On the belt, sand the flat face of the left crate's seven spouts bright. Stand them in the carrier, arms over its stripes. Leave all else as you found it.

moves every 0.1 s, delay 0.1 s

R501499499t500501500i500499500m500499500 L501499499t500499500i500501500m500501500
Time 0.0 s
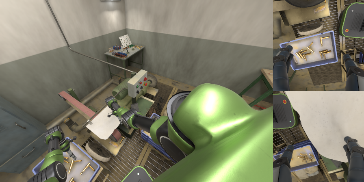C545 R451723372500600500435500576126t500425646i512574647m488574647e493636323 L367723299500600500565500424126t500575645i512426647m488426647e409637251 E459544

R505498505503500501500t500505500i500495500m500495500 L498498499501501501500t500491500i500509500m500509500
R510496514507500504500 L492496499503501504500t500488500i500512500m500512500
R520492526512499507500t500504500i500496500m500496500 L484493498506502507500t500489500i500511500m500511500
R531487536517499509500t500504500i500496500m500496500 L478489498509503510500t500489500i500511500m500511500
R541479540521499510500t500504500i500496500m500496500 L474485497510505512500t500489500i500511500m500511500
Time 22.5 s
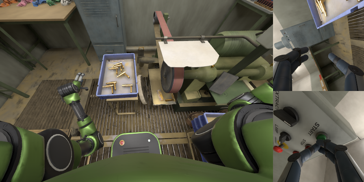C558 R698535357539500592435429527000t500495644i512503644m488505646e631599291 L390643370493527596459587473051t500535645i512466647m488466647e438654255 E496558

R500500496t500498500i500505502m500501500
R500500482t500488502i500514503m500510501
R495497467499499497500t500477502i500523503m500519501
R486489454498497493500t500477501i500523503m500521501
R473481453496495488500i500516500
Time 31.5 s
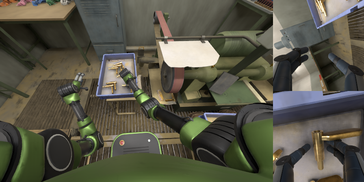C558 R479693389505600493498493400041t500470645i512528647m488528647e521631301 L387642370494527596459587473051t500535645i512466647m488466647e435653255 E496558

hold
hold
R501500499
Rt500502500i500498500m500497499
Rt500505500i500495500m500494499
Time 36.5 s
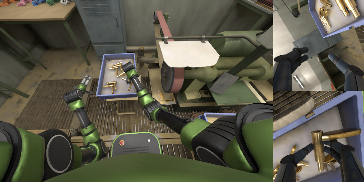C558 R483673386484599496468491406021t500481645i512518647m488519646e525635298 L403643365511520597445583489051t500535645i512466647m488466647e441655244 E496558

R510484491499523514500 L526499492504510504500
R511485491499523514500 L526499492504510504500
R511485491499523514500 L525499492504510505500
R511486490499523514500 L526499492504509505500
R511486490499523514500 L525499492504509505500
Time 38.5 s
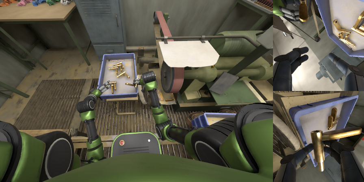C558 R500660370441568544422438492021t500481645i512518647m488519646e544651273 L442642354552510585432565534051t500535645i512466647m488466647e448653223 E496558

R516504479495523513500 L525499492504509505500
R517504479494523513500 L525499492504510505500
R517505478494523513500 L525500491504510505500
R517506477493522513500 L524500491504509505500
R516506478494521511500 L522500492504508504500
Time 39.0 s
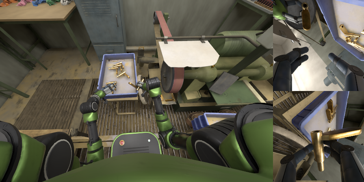C558 R506662362446562557436426519021t500480645i512518647m488518646e548654262 L452642351562510578433559546051t500535645i512466647m488466647e448653220 E496558

R514506481494518510500 L519499493503507504500
R511504485495515508500 L516499495502506503500
R509504489496511506500 L512499496502505502500
R505501493
R503500495 L504500498
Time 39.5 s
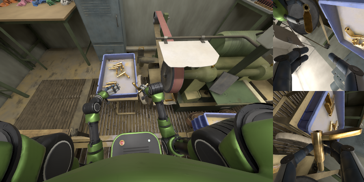C558 R511664356452560564451421537020t500480645i512518647m488518646e551655253 L459642349568510573435554553051t500535645i512466647m488466647e447652218 E496558

hold
hold
hold
hold
hold
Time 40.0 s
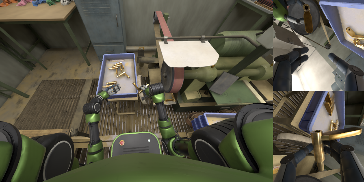C558 R511665355452560564452421538020t500480645i512518647m488518646e552655252 L459642349568510572435554554051t500535645i512466647m488466647e447652218 E496558

hold
R499499499 L501499500
hold
hold
R500498499 L500499499
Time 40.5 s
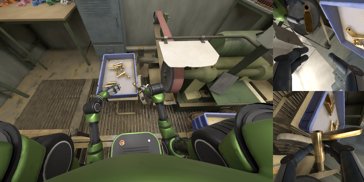C558 R511665355452560564452421538020t500480645i512518647m488518646e552655252 L460642349568510572435554554051t500535645i512466647m488466647e447652218 E496558

hold
Rt500513496i500488495
hold
R501498499501501501500
R503499497500503502500 L502500498500501501500
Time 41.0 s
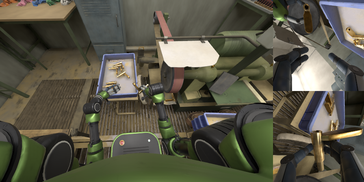C558 R511665355452560564452421538021t500480645i512517646m488518646e552655252 L460642349568510572435554554051t500535645i512466647m488466647e447652218 E496558

R505501494500505504500 L504500497500502501500
R508503490498509505500 L509500496501503502500
R511505486496513507500 L513500495502505503500
R513507482494517509500 L518500493503507504500
R515509478493520510500 L521500493504508504500
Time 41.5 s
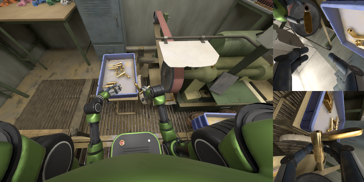C558 R514666353456559567461420545021t500480645i512517646m488518646e553655249 L462642348571511570436552557051t500535645i512466647m488466647e446652217 E496558

R516510476492522510500 L523500492504509504500
R517511476492523510500 L524500492504509504500
R517511476491523511500 L524500492504509505500
R517512477491523511500 L524501492504509505500
R516512477491523511500 L524501492504509505500
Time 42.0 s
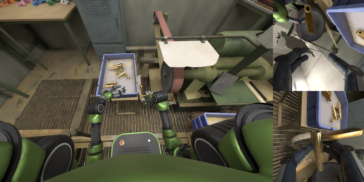C558 R520671344468562572487422561021t500480645i512517646m488518646e556654239 L471642345577512562440545566051t500535645i512466647m488466647e445652216 E496558

R515512478491523510500 L524501492504509505500
R514512479491523510500 L524500491504509504500
R514512481491524510500 L524501491504509504500
R514512482492524510500t500514495m500491497 L524501491504509504500
R513512484492524510500 L524501492504509505500
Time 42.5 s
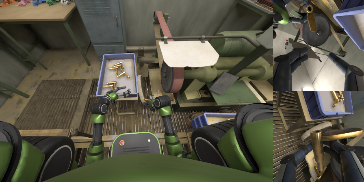C558 R526676337482567572518430569021t500480645i512517646m488518646e557653230 L481643342584514553446538575051t500535645i512466647m488466647e443652216 E496558

R513512485492523510500 L524500492504509505500
R512511487492523511500 L523500492504509505500
R511511489493523511500 L523501492504509504500
R511511492493524511500 L523501492504510504500
R510511494493524511500 L524501492504510504500
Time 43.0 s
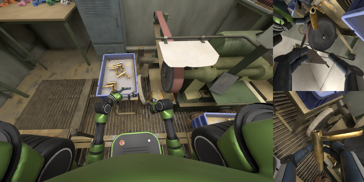C558 R531681332494573568548442566021t500480645i512517646m488518646e558652224 L490644339588516544453531583051t500535645i512466647m488466647e441652217 E496558

R510511496493524511500 L524501492504509505500
R509510498494523511500 L524501491504509505500
R509510501494523511500 L524501491504509505500
R509510503495523511500 L523501491504509504500
R509510505495523512500 L524501492504509504500
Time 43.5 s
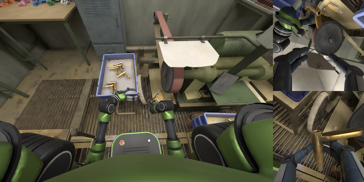C558 R535686331504579561575457551021t500480645i512517646m488518646e556651222 L499644336592520534462523589051t500535645i512466647m488466647e439652220 E496558

R510509506495524512500 L523501492504509504500
R510509508495524512500 L524501491504510505500
R511508510496523512500 L524501491504510505500
R512508513496523512500 L524500491504509505500
R514507515497523513500 L524500491504509504500
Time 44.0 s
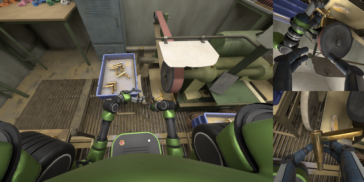C558 R539690334509584553593473527021t500480645i512517646m488518646e554652223 L508645333594524523472517595051t500535645i512466647m488466647e438653223 E496558

R518506517497523513500 L523500491504509504500
R526505519498522513500 L524500490504509504500
R536503519499520511500 L524500490504509504500
R546500516 L524500490504509504500
R552498512 L524500490504510504500
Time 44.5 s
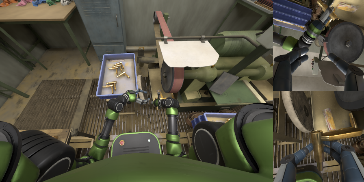C558 R548693341509588547600490499021t500480645i512518646m488518646e551653229 L518646329595529514483510598051t500535645i512466647m488466647e438654227 E496558

R548496508500503501500 L524499490504510504500
R540496504 L523499490504509504500
R530496503 L520499491504508504500
R522497501 L516498492503506503500
L510498495502504502500
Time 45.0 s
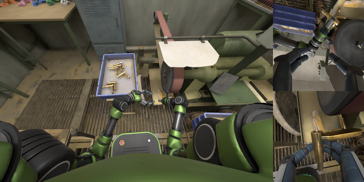C558 R564693344508588547600493495021t500480645i512518646m488518646e549654236 L526646326594533504494505600051t500535645i512466647m488466647e439654232 E496558

hold
hold
hold
hold
Rt500522491i500482492m500484494
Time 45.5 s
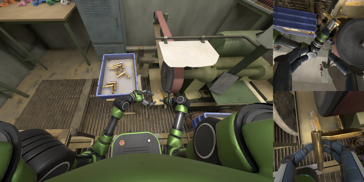C558 R567693344509588547600493495021t500480645i512518646m488518646e549654237 L528645325594535502497504600051t500535645i512466647m488466647e439655234 E496558

Rt500530484i500475488m500477490
R500498499t500530484i500474488m500476490
Ri500473487m500475489
hold
hold
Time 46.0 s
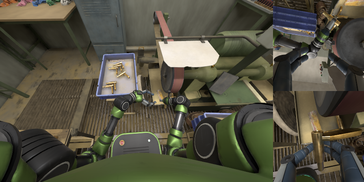C558 R567693344509588547600493495019t500482644i512518646m488518646e549654237 L528645325594535502497504600051t500535645i512466647m488466647e439655234 E496558

hold
hold
hold
hold
hold
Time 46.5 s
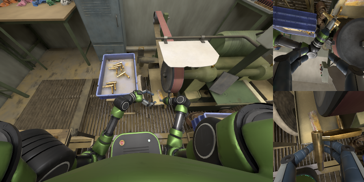C558 R567693344509588547600493495019t500482644i512518646m488518646e549654237 L528645325594535502497504600051t500535645i512466647m488466647e439655234 E496558

hold
hold
hold
hold
hold
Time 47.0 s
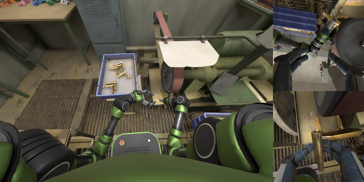C558 R567693344509588547600493495019t500482644i512518646m488518646e549654237 L528645325594535502497504600051t500535645i512466647m488466647e439655234 E496558

hold
R499494505502500498500
R498491510504499497500
R498488515
R498488516
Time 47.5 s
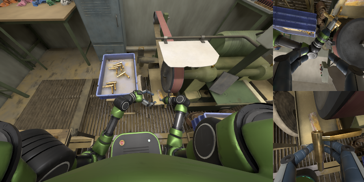C558 R567692346510587549599491495019t500482644i512518646m488518646e549654238 L528645325594535502497504600051t500535645i512466647m488466647e439655234 E496558

R499489514
R499491512
R499493508
R499494506
R500494504
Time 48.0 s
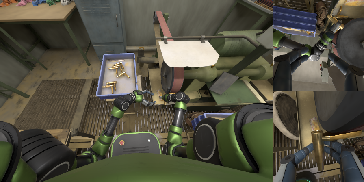C558 R566689351510586550599490496019t500482644i512518646m488518646e551655242 L528645325594535502497504600051t500535645i512466647m488466647e439655234 E496558

R500493502
hold
R500495499501500499500t500528486i500472486
hold
hold
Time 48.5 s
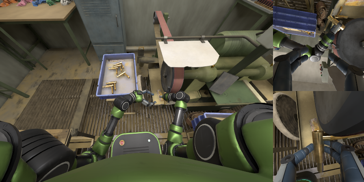C558 R566688352510586550599491495019t500482644i512518647m488518646e551655243 L528645325594535502497504600051t500535645i512466647m488466647e439655234 E496558

hold
R499497500
hold
hold
hold
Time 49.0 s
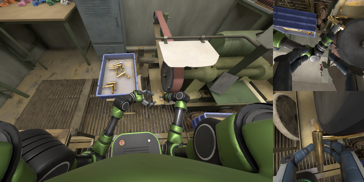C558 R566688352511586550599491495019t500482644i512518647m488518646e551655243 L528645325594535502497504600051t500535645i512466647m488466647e439655234 E496558

hold
R500498501
hold
R500499502
hold
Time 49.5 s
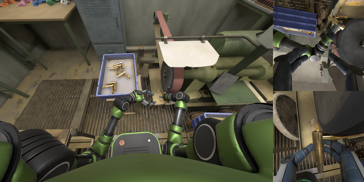C558 R566688352511586550599491495019t500482644i512518647m488518646e551655243 L528645325594535502497504600051t500535645i512466647m488466647e439655234 E496558

hold
hold
hold
R499496500t500527487i500471485m500474488
hold
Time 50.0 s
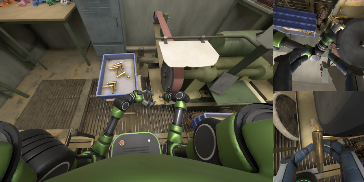C558 R566688352510586550599491495019t500482644i512518647m488518646e551655243 L528645325594535502497504600051t500535645i512466647m488466647e439655234 E496558

hold
hold
hold
hold
hold
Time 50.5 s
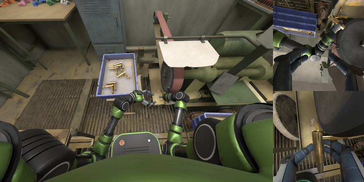C558 R566688352511586550599491495019t500482644i512518647m488518646e551655243 L528645325594535502497504600051t500535645i512466647m488466647e439655234 E496558

hold
hold
hold
hold
hold
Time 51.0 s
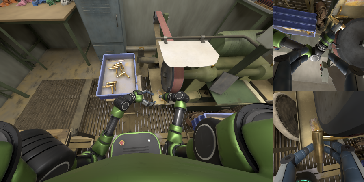C558 R566688352511586550599491495019t500482644i512518647m488518646e551655243 L528645325594535502497504600051t500535645i512466647m488466647e439655234 E496558

hold
hold
hold
hold
hold
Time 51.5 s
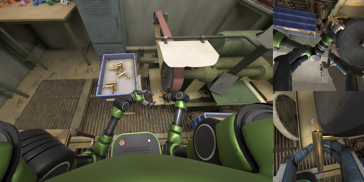C558 R566688352510586550599491495019t500482644i512518647m488518646e551655243 L528645325594535502497504600051t500535645i512466647m488466647e439655234 E496558

hold
hold
hold
hold
hold
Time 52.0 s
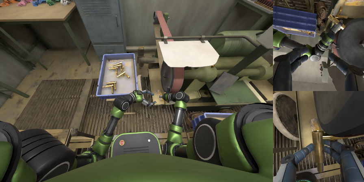C558 R566688352510586550599491495019t500482644i512518647m488518646e551655243 L528645325594535502497504600051t500535645i512466647m488466647e439655234 E496558

hold
hold
hold
hold
hold
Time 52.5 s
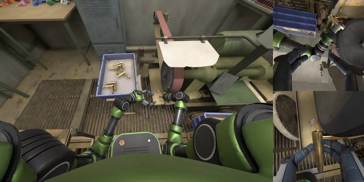C558 R566688352510586550599491495019t500482644i512518647m488518646e551655243 L528645325594535502497504600051t500535645i512466647m488466647e439655234 E496558

hold
Rt500526488i500470484
hold
hold
hold
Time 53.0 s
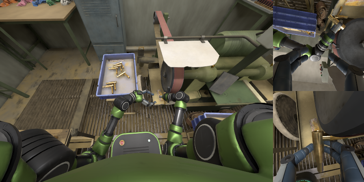C558 R566688352511586550599491495019t500482644i512518647m488518646e551655243 L528645325594535502497504600051t500535645i512466647m488466647e439655234 E496558

hold
hold
hold
hold
hold
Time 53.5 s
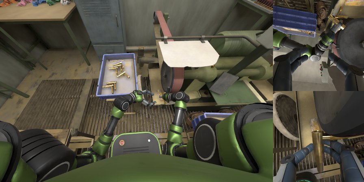C558 R566688352511586550599491495019t500482644i512518647m488518646e551655243 L528645325594535502497504600051t500535645i512466647m488466647e439655234 E496558

hold
hold
hold
hold
hold
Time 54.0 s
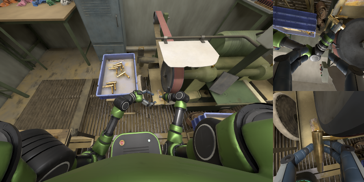C558 R566688352511586550599491495019t500482644i512518647m488518646e551655243 L528645325594535502497504600051t500535645i512466647m488466647e439655234 E496558

hold
hold
hold
hold
hold
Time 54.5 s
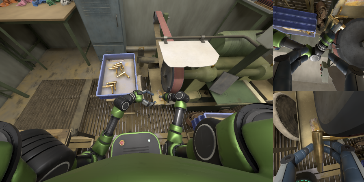C558 R566688352511586550599491495019t500482644i512518647m488518646e551655243 L528645325594535502497504600051t500535645i512466647m488466647e439655234 E496558

hold
hold
hold
hold
hold
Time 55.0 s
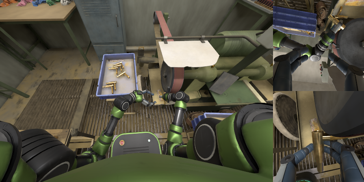C558 R566688352511586550599491495019t500482644i512518647m488518646e551655243 L528645325594535502497504600051t500535645i512466647m488466647e439655234 E496558

hold
hold
hold
hold
hold
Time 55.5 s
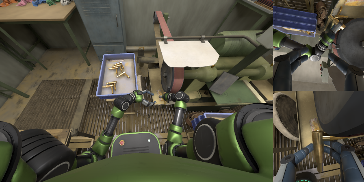C558 R566688352511586550599491495019t500482644i512518647m488518646e551655243 L528645325594535502497504600051t500535645i512466647m488466647e439655234 E496558

hold
hold
hold
hold
hold
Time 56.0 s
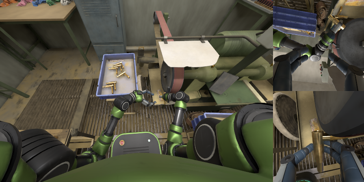C558 R566688352511586550599491495019t500482644i512518647m488518646e551655243 L528645325594535502497504600051t500535645i512466647m488466647e439655234 E496558

hold
hold
R500495499
R500493498
R500491498
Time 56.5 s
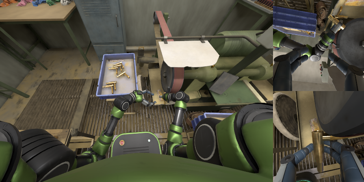C558 R566688352511586550599491495019t500482644i512518647m488518646e551655243 L528645325594535502497504600051t500535645i512466647m488466647e439655234 E496558

R500491497
R500490497
R499490497
R499490497t500526489i500470483
R499491497
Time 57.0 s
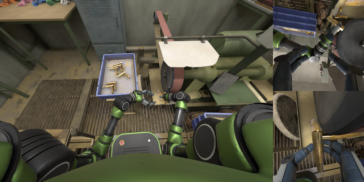C558 R566686351511586550599491495019t500482644i512518647m488518646e551655242 L528645325594535502497504600051t500535645i512466647m488466647e439655234 E496558

R500492498
hold
hold
Rt500528487i500471484
hold
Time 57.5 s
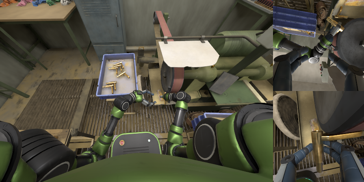C558 R566685350511586550599491495019t500481645i512517646m488516645e551655242 L528645325594535502497504600051t500535645i512466647m488466647e439655234 E496558

R500495500
hold
hold
hold
R499496500
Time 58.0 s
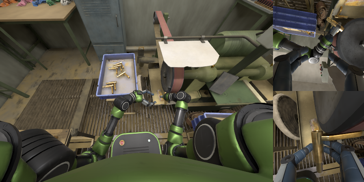C558 R566685350511586550599491495019t500481645i512517646m488516645e551655242 L528645325594535502497504600051t500535645i512466647m488466647e439655234 E496558

hold
hold
hold
hold
hold
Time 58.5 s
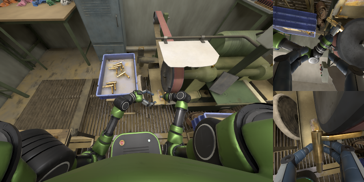C558 R566685350511586550599491495019t500481645i512517646m488516645e551655242 L528645325594535502497504600051t500535645i512466647m488466647e439655234 E496558

hold
hold
hold
hold
hold
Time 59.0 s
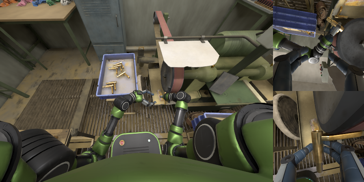C558 R566685350511586550599491495019t500481645i512517646m488516645e551655242 L528645325594535502497504600051t500535645i512466647m488466647e439655234 E496558

hold
hold
R500496500
hold
hold
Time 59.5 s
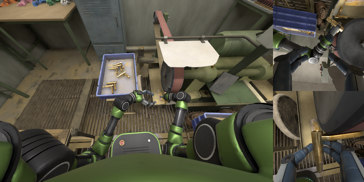C558 R566685350511586550599491495019t500481645i512517646m488516645e551655242 L528645325594535502497504600051t500535645i512466647m488466647e439655234 E496558

hold
hold
hold
hold
hold
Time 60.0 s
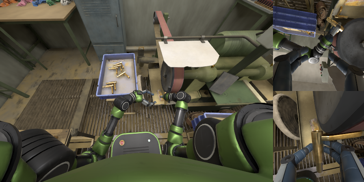C558 R566685350511586550599491495019t500481645i512517646m488516645e551655242 L528645325594535502497504600051t500535645i512466647m488466647e439655234 E496558

hold
hold
hold
hold
hold
